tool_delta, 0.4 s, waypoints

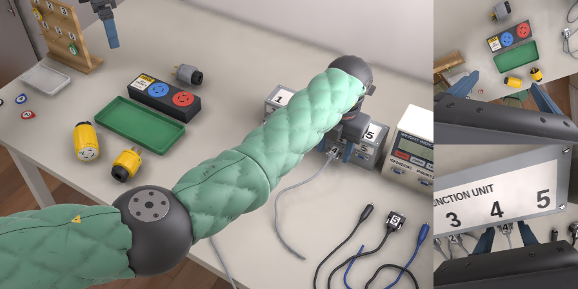R 219 810 700, 0 100 -1, 83 0 -56, 49. L -268 590 890, 0 100 0, 35 0 -94, 110. Camera 1659, -4 74 67, 100 5 0

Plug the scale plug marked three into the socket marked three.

R468482474499500499500 L501500501500500500500
